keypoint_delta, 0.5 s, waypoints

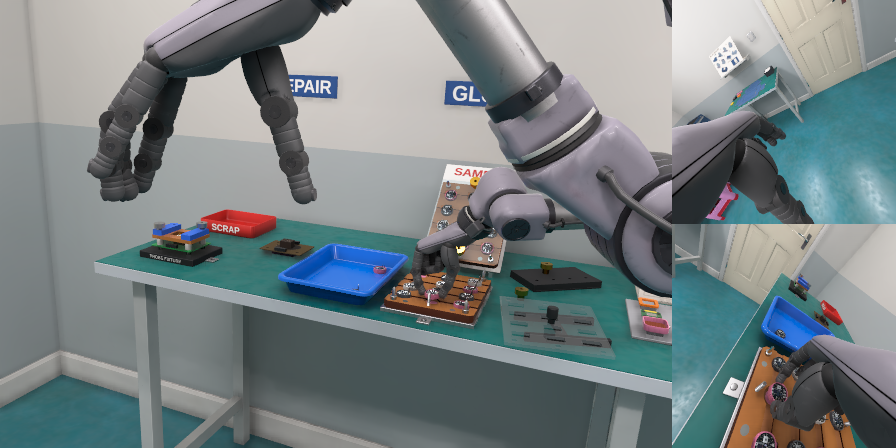R 195 377 991, 0 100 0, -81 0 59, 12, tips 14 29 124, 22 65 126, 5 45 63, -12 43 56, -28 40 51. L -79 74 384, 0 100 0, 100 0 -7, 96, tips 15 12 123, 26 -105 124, 5 -106 125, -16 -106 122, -40 -102 103. Base. Camera 421, 1 25 97, 100 -4 0

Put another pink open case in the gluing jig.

R500510498503501498496501504t500499500i500501500m500500500r500500500l500499501 L500500500 B500500500
